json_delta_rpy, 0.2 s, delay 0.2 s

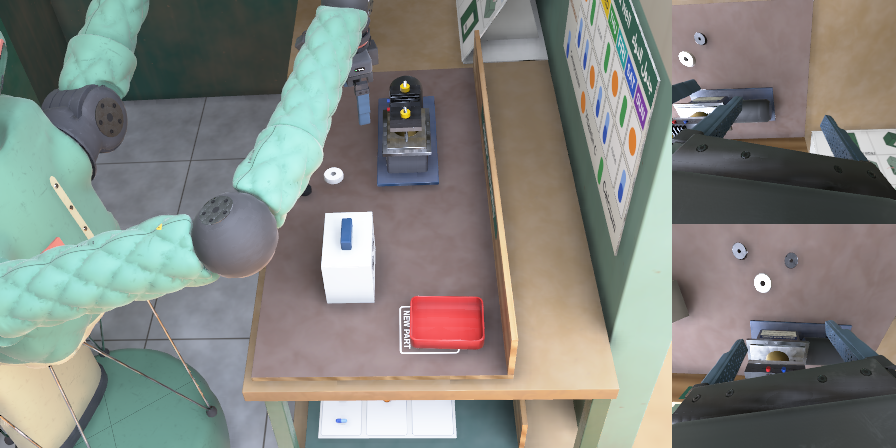R 582 408 169, 0 0 -100, -52 85 0, 110. L 533 619 237, 0 0 -100, 0 100 0, 110. Camera 1005 -724 1125, -27 62 -73, 95 31 -9

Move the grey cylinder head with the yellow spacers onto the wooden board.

{"right": {"position": {"x": 27.2, "y": 4.8, "z": 14.3}, "rotation": {"roll": -0.2, "pitch": 0.0, "yaw": -4.5}}}
